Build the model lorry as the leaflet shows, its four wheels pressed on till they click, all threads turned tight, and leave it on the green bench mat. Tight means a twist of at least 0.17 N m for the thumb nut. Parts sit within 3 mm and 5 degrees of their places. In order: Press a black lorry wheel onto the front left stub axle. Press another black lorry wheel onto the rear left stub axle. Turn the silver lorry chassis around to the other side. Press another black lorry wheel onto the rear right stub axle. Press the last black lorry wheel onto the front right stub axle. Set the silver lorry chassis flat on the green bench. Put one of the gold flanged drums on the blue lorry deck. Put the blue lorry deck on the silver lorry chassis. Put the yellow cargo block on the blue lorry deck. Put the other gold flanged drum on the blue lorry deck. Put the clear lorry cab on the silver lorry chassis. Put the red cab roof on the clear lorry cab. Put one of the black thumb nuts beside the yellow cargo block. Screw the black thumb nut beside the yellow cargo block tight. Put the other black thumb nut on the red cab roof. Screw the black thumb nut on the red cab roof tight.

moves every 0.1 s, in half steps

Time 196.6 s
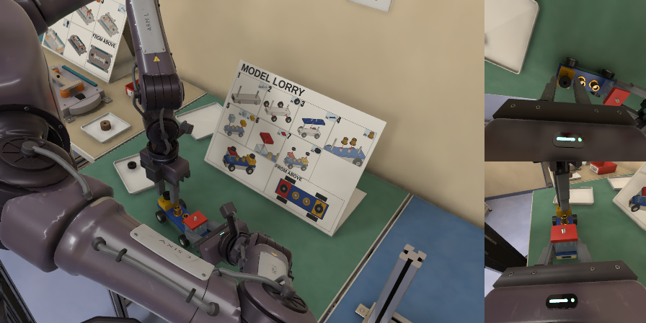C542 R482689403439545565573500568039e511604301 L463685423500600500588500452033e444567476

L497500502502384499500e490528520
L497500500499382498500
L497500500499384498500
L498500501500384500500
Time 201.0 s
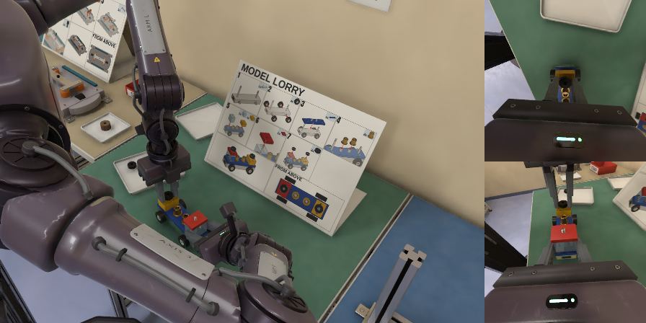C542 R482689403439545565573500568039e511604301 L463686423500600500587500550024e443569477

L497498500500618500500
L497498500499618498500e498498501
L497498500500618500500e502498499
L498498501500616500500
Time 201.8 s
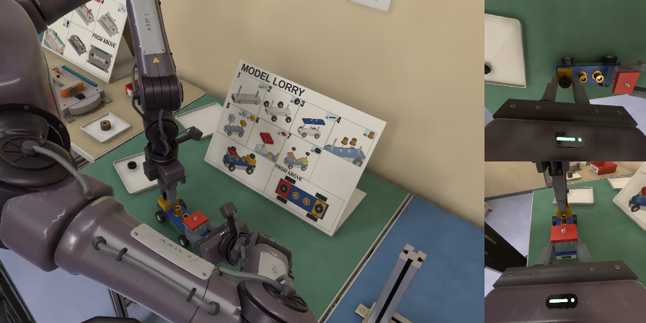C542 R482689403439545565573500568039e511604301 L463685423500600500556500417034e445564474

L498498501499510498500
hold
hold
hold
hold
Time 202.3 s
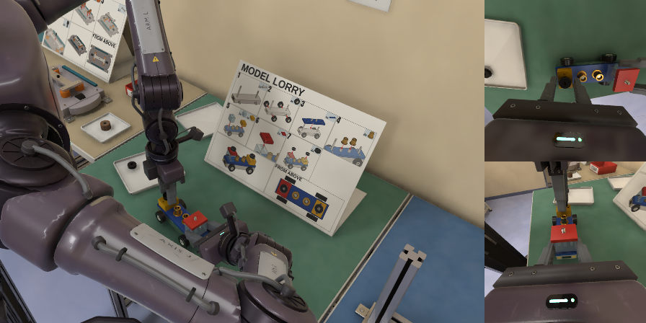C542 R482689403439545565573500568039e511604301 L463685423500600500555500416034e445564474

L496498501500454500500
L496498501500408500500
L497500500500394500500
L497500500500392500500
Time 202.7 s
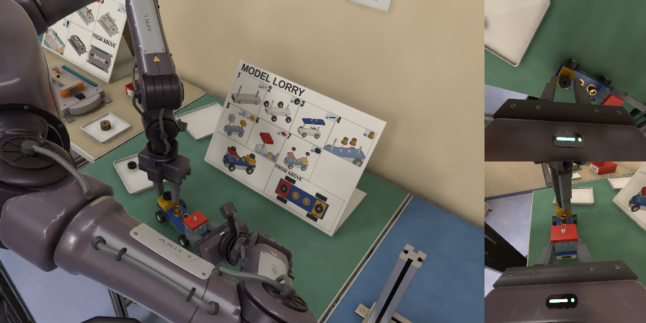C542 R482689403439545565573500568039e511604301 L463685423500600500594500467034e443568477

L497500502500392500500e492524513
L498500501500392500500
L499498498500392500500
L496500501500392500500
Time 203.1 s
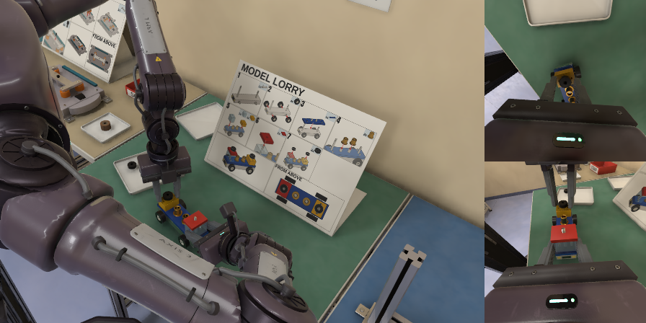C542 R482689403439545565573500568039e511604301 L463685423500600500588500548034e441574481

L497500502502392499500
L498498501502394499500
L497498500500394500500e493520508
L497500500500392500500
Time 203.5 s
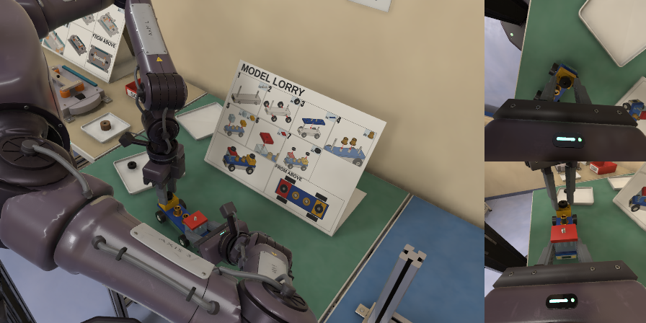C542 R482689403439545565573500568039e511604301 L463685424500600500524500597034e439580483

L497500500500392500500
L497500500500392500500
L497500500502392499500e495520506
L497500500502392499500
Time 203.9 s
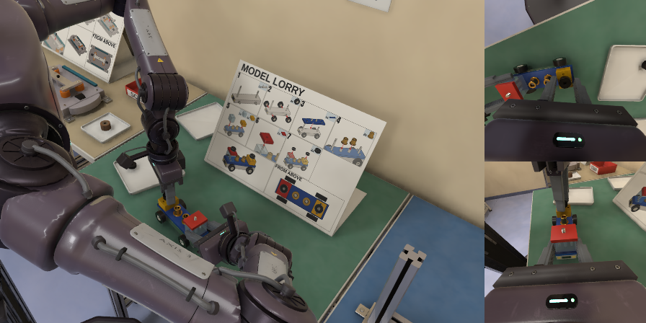C542 R482689403439545565573500568039e511604301 L463685423500600500444500583034e437585485

L497498500500394500500
L498498501500394500500e495510504
L498500501500392500500e503492498
L497500500500392500500
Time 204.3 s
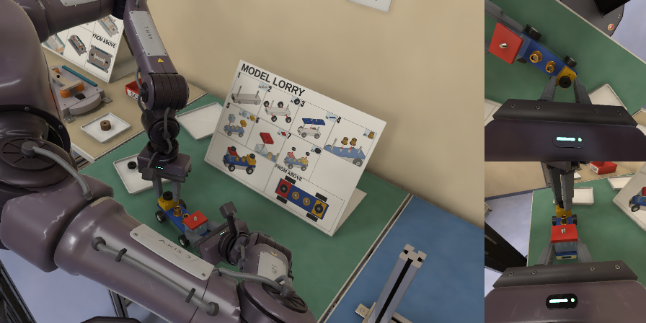C542 R482689403439545565573500568039e511604301 L463685424500600500401500515034e436587485

L497498500500392500500e497506502
L497498500500394500500e504494495
L497498500502392499500
L497500500500392500500e497508502
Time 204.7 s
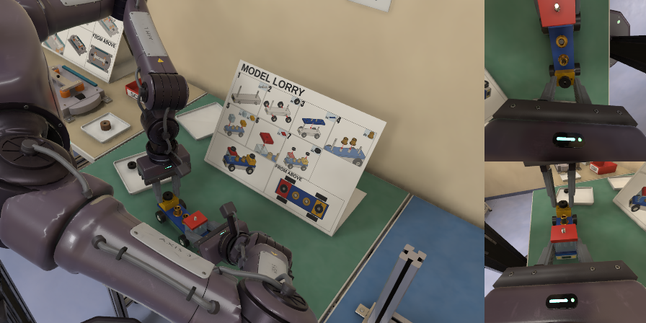C542 R482689403439545565573500568039e511604301 L463685423500600500416500445034e436588485

L498500501500392500500e503494498
L498498501500396500484
L497498500500416500500e495510504
L496500501500442500500
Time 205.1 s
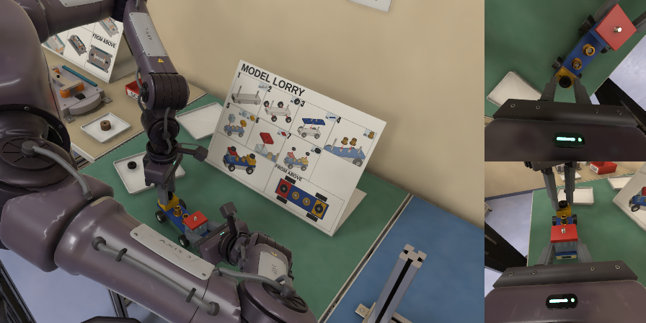C542 R482689403439545565573500568039e511604301 L463685423500600500481500402033e436589486

L498500501500470500500
L497500500500498500500
L497500500500548500500
L497500500500594500500e508480497
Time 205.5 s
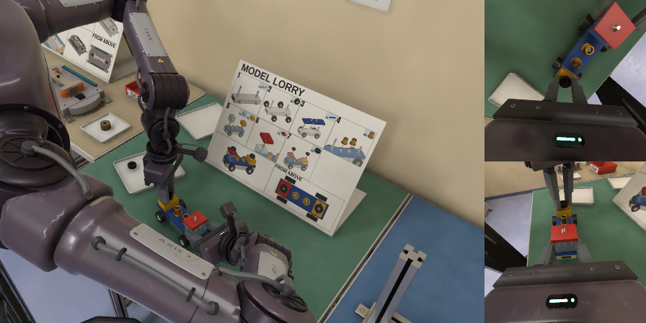C542 R482689403439545565573500568039e511604301 L463685424500600500464500407024e436589486

L497500500500614500492
L497500500500618500500e511470492
L497500500500616500500
L497498500500616500500
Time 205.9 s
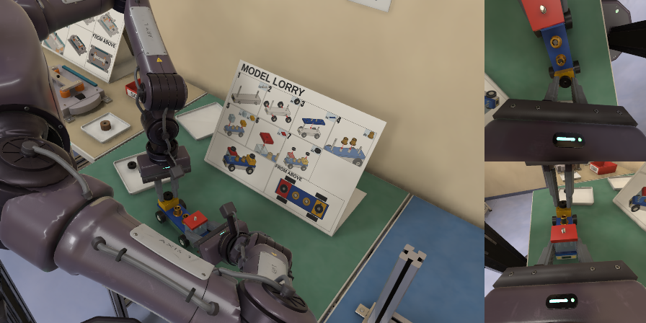C542 R482689403439545565573500568039e511604301 L463685424500600500405500470024e438583484

L497498500500616500500e510474490
L497498500500618500500
L497498500500618500500
L497498500501616502500e512474486
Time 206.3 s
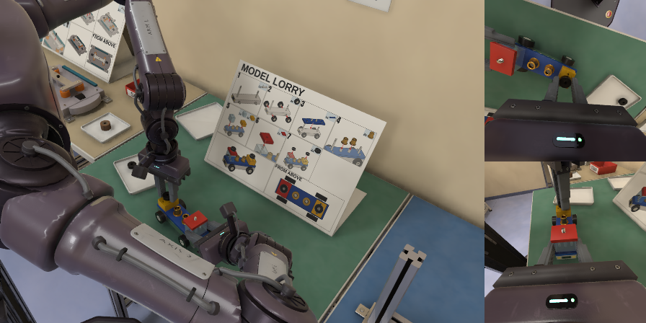C542 R482689403439545565573500568039e511604301 L463685423501600500417501556024e440578482

L497498500501616502500
L497498500500616500500e509470486
L497498500500618500500
L497498500500618500500
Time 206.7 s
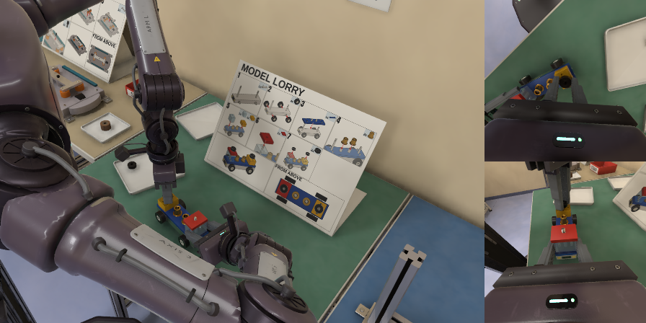C542 R482689403439545565573500568039e511604301 L463685423500600500481500598024e442571479

L497498502500616500500e504490492
L497498502500616500500
L497498502500616500500e502498496
L497498502502616499500e504500495
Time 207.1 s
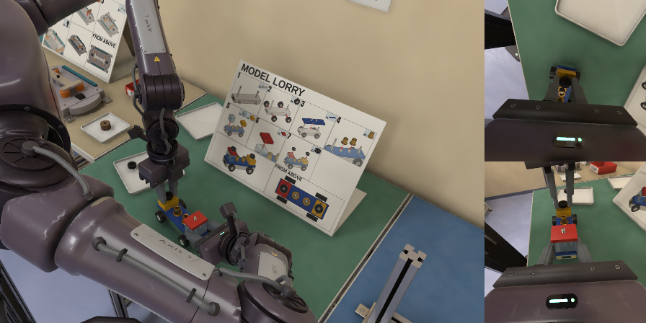C542 R482689403439545565573500568039e511604301 L463685423500600500573500568024e443569477

L497498500502616499500e500504503
L498498501500618500500
L498498501500616500500e500502500
L498498501500616500500e498502504
